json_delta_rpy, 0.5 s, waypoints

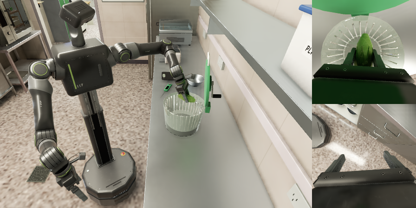R 636 -240 1099, 21 23 -95, 98 1 22, 110. L 415 540 1141, 35 26 -90, 61 -79 1, 45. Camera 1174 -194 1888, -67 42 -61, 54 84 0

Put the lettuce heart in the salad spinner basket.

{"right": {"position": {"x": 0.0, "y": 0.1, "z": 0.1}, "rotation": {"roll": 0.1, "pitch": -0.1, "yaw": 0.0}}, "left": {"position": {"x": 1.6, "y": 5.6, "z": -100.0}, "rotation": {"roll": 0.0, "pitch": -0.3, "yaw": 1.3}, "grip": 0.40}}
